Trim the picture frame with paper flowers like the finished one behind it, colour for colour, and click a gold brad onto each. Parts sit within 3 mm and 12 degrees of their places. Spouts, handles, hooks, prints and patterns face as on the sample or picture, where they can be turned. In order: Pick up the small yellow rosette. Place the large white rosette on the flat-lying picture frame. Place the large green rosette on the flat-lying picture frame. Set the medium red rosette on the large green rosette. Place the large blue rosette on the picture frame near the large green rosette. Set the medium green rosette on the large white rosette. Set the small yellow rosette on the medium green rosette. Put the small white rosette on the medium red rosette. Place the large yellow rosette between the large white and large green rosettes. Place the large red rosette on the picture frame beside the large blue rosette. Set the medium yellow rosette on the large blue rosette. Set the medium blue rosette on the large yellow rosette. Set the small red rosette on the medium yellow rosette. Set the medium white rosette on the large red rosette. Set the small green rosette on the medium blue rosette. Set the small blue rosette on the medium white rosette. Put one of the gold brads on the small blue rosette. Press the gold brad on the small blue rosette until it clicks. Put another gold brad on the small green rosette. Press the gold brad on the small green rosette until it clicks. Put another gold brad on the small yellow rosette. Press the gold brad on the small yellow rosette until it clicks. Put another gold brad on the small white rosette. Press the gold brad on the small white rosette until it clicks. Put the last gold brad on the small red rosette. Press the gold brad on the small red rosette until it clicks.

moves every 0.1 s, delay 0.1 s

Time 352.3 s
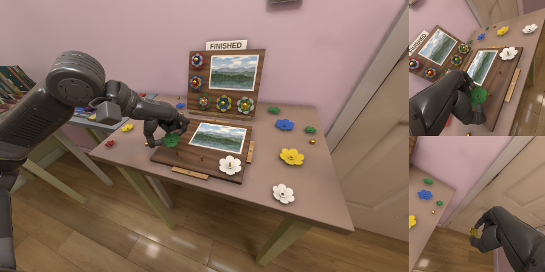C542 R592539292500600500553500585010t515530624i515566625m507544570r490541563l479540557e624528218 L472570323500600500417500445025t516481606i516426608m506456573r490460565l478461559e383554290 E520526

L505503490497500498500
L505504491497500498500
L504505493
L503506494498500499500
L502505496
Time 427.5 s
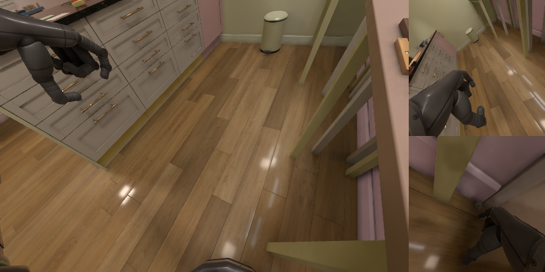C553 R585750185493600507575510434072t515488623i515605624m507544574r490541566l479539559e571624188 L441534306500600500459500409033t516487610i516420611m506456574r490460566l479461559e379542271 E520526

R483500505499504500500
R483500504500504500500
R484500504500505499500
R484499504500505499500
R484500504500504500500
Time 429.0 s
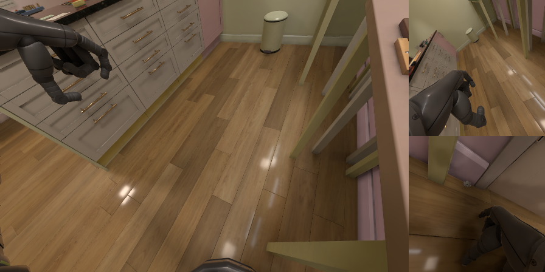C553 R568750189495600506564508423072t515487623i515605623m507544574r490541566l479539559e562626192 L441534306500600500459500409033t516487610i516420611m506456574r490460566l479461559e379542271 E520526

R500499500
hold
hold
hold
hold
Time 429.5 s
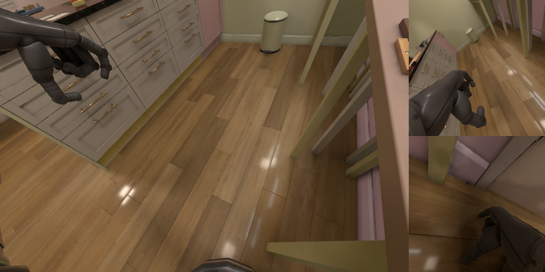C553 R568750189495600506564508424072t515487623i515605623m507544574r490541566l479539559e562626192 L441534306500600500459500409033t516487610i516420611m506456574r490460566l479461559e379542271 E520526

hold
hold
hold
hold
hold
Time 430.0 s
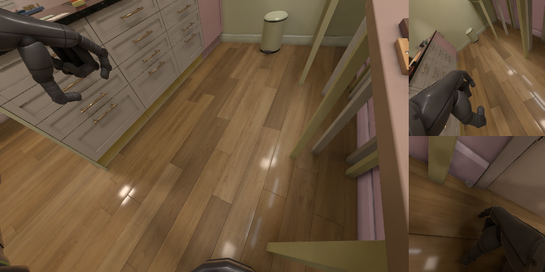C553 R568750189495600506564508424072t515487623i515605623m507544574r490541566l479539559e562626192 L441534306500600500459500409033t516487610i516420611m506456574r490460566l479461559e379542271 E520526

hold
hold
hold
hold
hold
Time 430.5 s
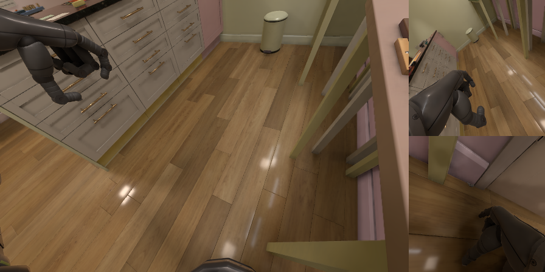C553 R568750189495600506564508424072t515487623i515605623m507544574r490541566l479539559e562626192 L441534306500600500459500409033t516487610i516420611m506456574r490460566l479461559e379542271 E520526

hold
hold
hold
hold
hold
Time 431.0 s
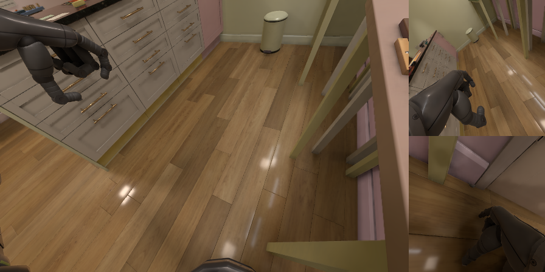C553 R568750189495600506564508424072t515488623i515605623m507544574r490541566l479539559e562626192 L441534306500600500459500409033t516487610i516420611m506456574r490460566l479461559e379542271 E520526

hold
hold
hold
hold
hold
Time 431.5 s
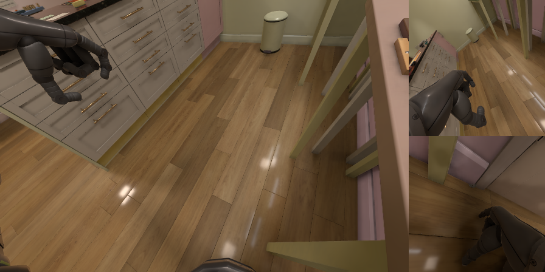C553 R568750189495600506564508424072t515487623i515605623m507544574r490541566l479539559e562626192 L441534306500600500459500409033t516487610i516420611m506456574r490460566l479461559e379542271 E520526

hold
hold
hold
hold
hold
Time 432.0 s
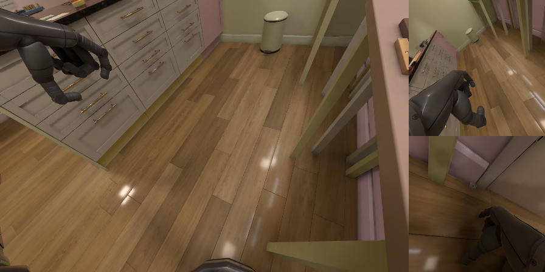C553 R568750189495600506564508424072t515487623i515605623m507544574r490541566l479539559e562626192 L441534306500600500459500409033t516487610i516420611m506456574r490460566l479461559e379542271 E520526

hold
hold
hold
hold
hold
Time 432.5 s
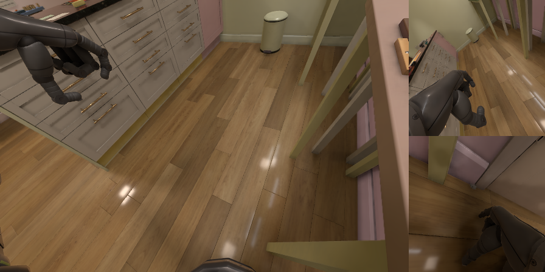C553 R568750189495600506564508424072t515487623i515605623m507544574r490541566l479539559e562626192 L441534306500600500459500409033t516487610i516420611m506456574r490460566l479461559e379542271 E520526

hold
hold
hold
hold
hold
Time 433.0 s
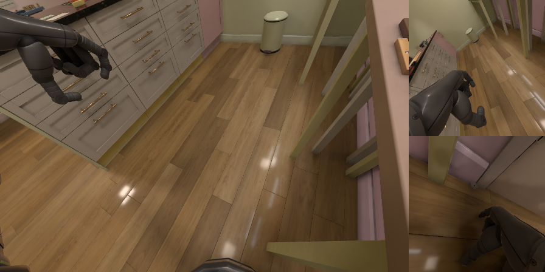C553 R568750189495600506564508424072t515488623i515605623m507544574r490541566l479539559e562626192 L441534306500600500459500409033t516487610i516420611m506456574r490460566l479461559e379542271 E520526

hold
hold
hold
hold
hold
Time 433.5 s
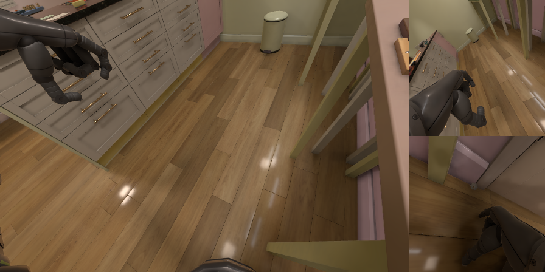C553 R568750189495600506564508424072t515487623i515605623m507544574r490541566l479539559e562626192 L441534306500600500459500409033t516487610i516420611m506456574r490460566l479461559e379542271 E520526

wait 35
R502498499
R505495498500499500500
R512492496500497500500
R517489494501495500500
R524488491501493501500
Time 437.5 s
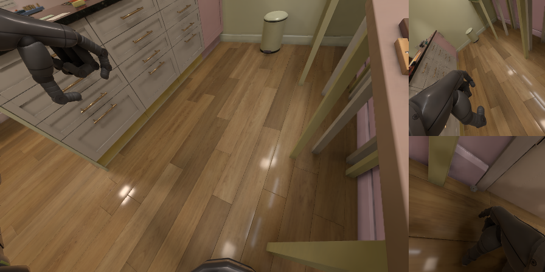C553 R571748188495600506566508425072t515487623i515605623m507544574r490541566l479539559e570624190 L441534306500600500459500409033t516487610i516420611m506456574r490460566l479461559e379542271 E520526

R530488488501492501500
R534491487501492501500
R534494487501492501500
R529497489501492501500
R524498491501493501500
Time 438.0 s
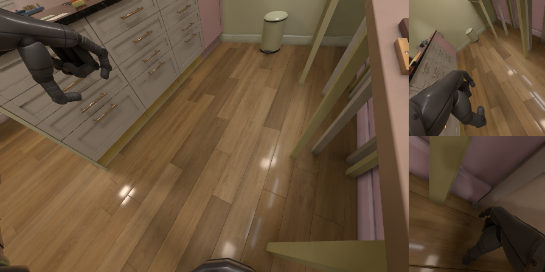C553 R587744182493600506576510435072t515488623i515606623m507544574r490541566l479539559e584619185 L441534306500600500459500409033t516487610i516420611m506456574r490460566l479461559e379542271 E520526

R515499493500496501500
R510500496500498500500
R504500498
hold
hold
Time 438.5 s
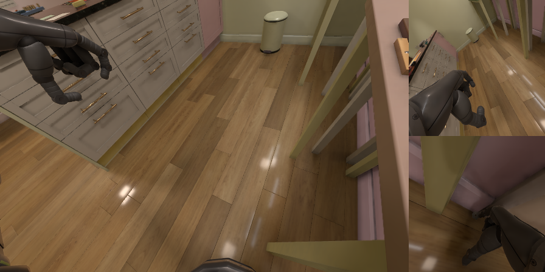C553 R593744180492599506579510440072t515487623i515606623m507544574r490541566l479539559e585618184 L441534306500600500459500409033t516487610i516420611m506456574r490460566l479461559e379542271 E520526

hold
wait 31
R502503503
R503506505
R503508506
R502508504
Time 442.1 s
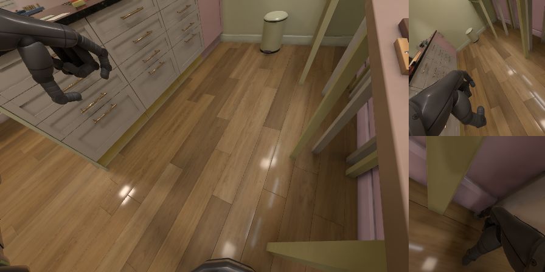C553 R594746181491599506579511440072t515487623i515606623m507544574r490541566l479539559e582620185 L441534306500600500459500409033t516487610i516420611m506456574r490460566l479461559e379542271 E520526

R501507502
R500506500
R500505500
R500504500
R500503500
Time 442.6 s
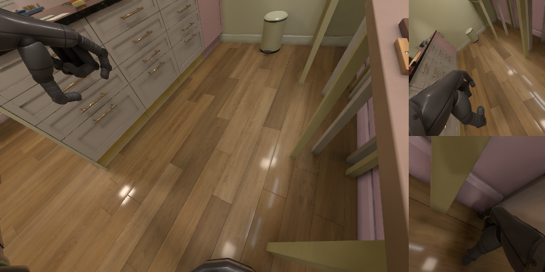C553 R594750182492599506579511440072t515488623i515606623m507544574r490541566l479539559e574623186 L441534306500600500459500409033t516487610i516420611m506456574r490460566l479461559e379542271 E520526

R499502500
R499501500
R499501500
R498501500
R497501501
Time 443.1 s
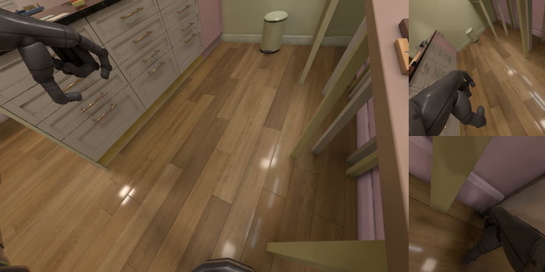C553 R594750182492600506579510440073t515488623i515607623m507544574r490541566l479539559e572624187 L441534306500600500459500409033t516487610i516420611m506456574r490460566l479461559e379542271 E520526

R494501501
R491501502i500497501
R488500503i500496501
R487499503501501501500i500496501
R485499504501503501500i500495501
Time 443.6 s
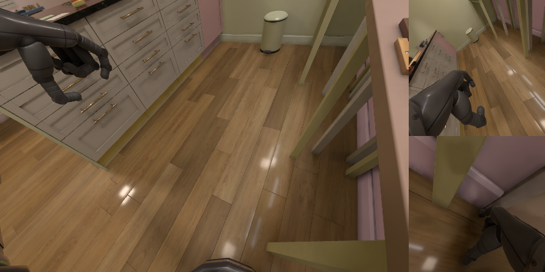C553 R590750183492599506579510439072t515487623i516605623m507544574r490541566l479539559e572624187 L441534306500600500459500409033t516487610i516420611m506456574r490460566l479461559e379542271 E520526

R482500505500505500500i500494502
R480500507500505500500
R479500507500505500500i500501500
R478500507500506500500
R478500507500506500500i499502499
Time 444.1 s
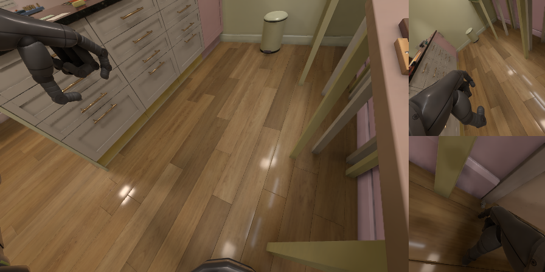C553 R580751186493600507573510433072t515487623i516604624m507544574r490541566l479539559e568624189 L441534306500600500459500409033t516487610i516420611m506456574r490460566l479461559e379542271 E520526

R479499507500506500500
R481499506500505500500i499499500
R484499505500504500500i500500501
R487500504500504500500i500501500
R490500504
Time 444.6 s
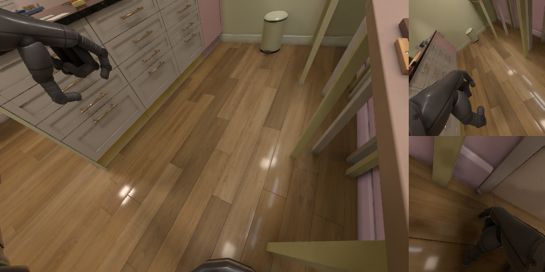C553 R571751189494600507567509426072t515487623i515605624m507544574r490541566l479539559e564625191 L441534306500600500459500409033t516487610i516420611m506456574r490460566l479461559e379542271 E520526

R492499503500502500500
R494499502
R496499501
hold
hold
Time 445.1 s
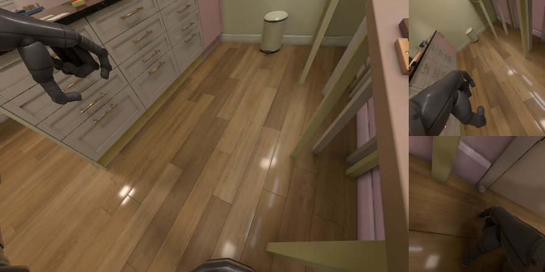C553 R568751190494600507566509425072t515487623i515606623m507544574r490541566l479539559e562626192 L441534306500600500459500409033t516487610i516420611m506456574r490460566l479461559e379542271 E520526

hold
hold
hold
hold
hold
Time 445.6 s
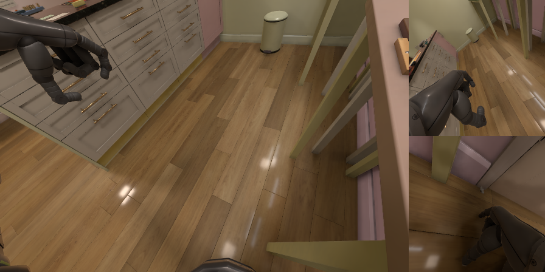C553 R568751190494600507566509425072t515487623i515606623m507544574r490541566l479539559e562626192 L441534306500600500459500409033t516487610i516420611m506456574r490460566l479461559e379542271 E520526

hold
hold
hold
hold
hold
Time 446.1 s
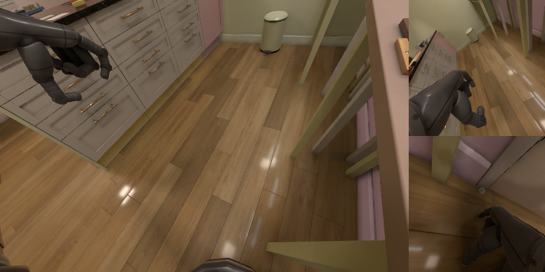C553 R568751190494600507566509425072t515487623i515606623m507544574r490541566l479539559e562626192 L441534306500600500459500409033t516487610i516420611m506456574r490460566l479461559e379542271 E520526

hold
hold
hold
hold
R500501500
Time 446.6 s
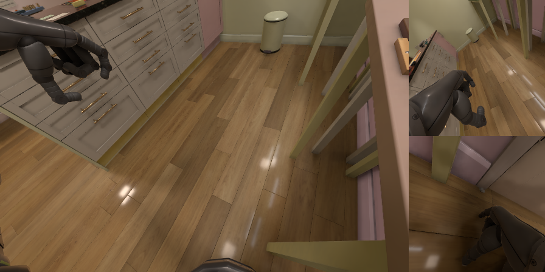C553 R568751190494600507566509425072t515487623i515606623m507544574r490541566l479539559e562626192 L441534306500600500459500409033t516487610i516420611m506456574r490460566l479461559e379542271 E520526

R500502500
R500502500
R500502499501501501500
R499502499501501501500
Ri501500500
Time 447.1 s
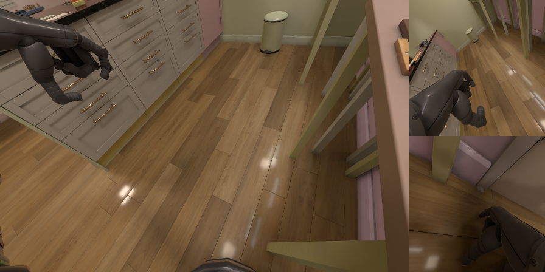C553 R568751190495600507565509425072t515487623i515606623m507544574r490541566l479539559e559626192 L441534306500600500459500409033t516487610i516420611m506456574r490460566l479461559e379542271 E520526

Ri501500500
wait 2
Ri501499500
Ri501497501
Ri501496501
R500501500i501494502
Ri500493502
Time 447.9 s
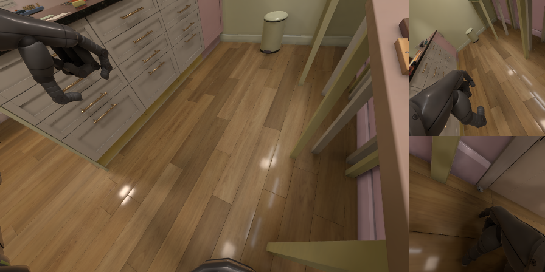C553 R568751190495600506565508425072t515487623i516605623m507544574r490541566l479539559e559626192 L441534306500600500459500409033t516487610i516420611m506456574r490460566l479461559e379542271 E520526

Ri500492503
Ri501490503
Ri501489503
hold
Ri501489502
hold
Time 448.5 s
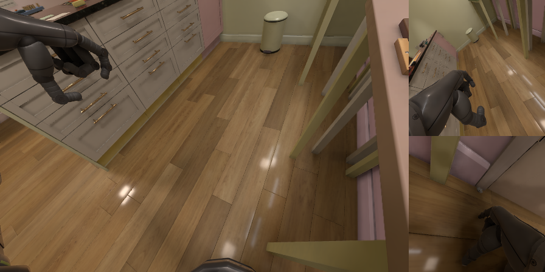C553 R569751189495600506565507424071t515487623i515602625m507544574r490541566l479539559e560626192 L441534306500600500459500409033t516487610i516420611m506456574r490460566l479461559e379542271 E520526

hold
R497502502
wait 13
Ri502490503
hold
hold
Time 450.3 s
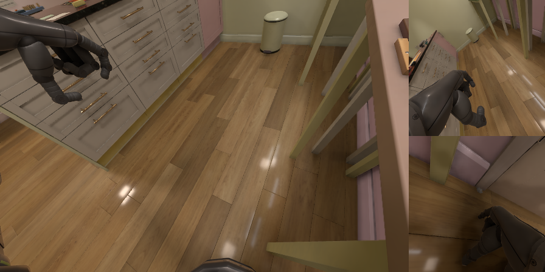C553 R569751189495600506565507424070t515488623i515602625m507544574r490541566l479539559e559626192 L441534306500600500459500409033t516487610i516420611m506456574r490460566l479461559e379542271 E520526

hold
hold
hold
hold
hold
hold
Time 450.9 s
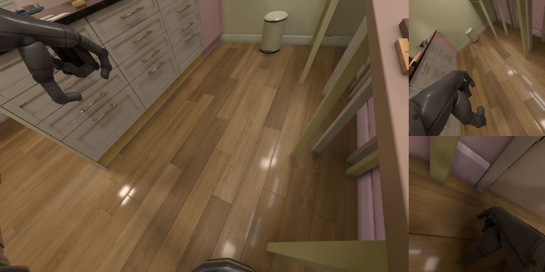C553 R569751189495600506565507424070t515488623i516602625m507544574r490541566l479539559e559626192 L441534306500600500459500409033t516487610i516420611m506456574r490460566l479461559e379542271 E520526

hold
Ri501490502
hold
R497499502
R497496502
R500494501502499502500
R504494498
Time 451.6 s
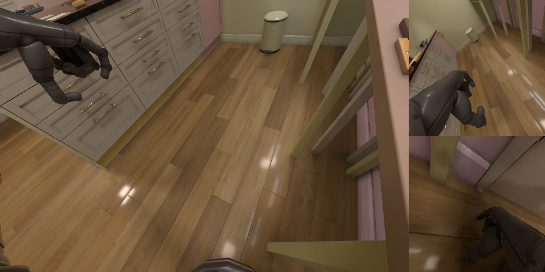C553 R568750190494600507565509425066t515488623i516593627m507544574r490541566l479539559e565625192 L441534306500600500459500409033t516487610i516420611m506456574r490460566l479461559e379542271 E520526

R509492494501497501500i499509498
R514490490501496501500i499513497
R522490485500494500500
R527491481500493500500i500505498
R530494478500492501500i500502499
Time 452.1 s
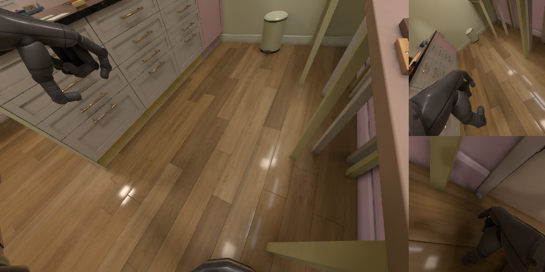C553 R575746185493600507570510430072t515487623i516604624m507544574r490541566l479539559e578621187 L441534306500600500459500409033t516487610i516420611m506456574r490460566l479461559e379542271 E520526

R530497478501492501500
R526499481501493501500
R521500485501494500500
R515500490500496500500
R509500493500498500500
